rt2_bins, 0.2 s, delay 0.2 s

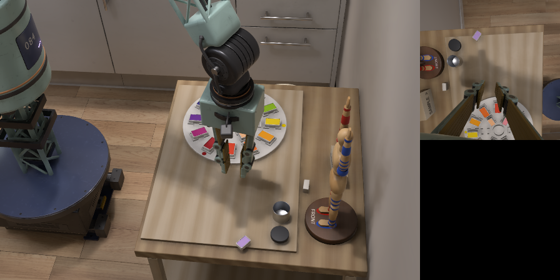R 779 -385 87, -1 2 -100, -98 19 1, 33. Camera 902 -1215 1129, -14 65 -75, 99 14 -6

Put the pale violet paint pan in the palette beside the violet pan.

0 136 87 124 128 128 98 207
